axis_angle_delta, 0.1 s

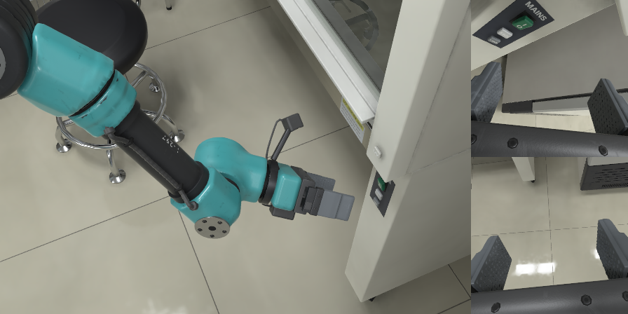R 519 -34 784, 72 26 -64, 39 -92 6, 94. L 881 268 685, 94 -16 -32, 12 -70 71, 94. Camera 765 -130 1444, -4 54 -84, 100 -4 -8

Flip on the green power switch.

left position: 2.1 0.1 -0.6; rotation: 0.87 -0.30 -0.39 3.8
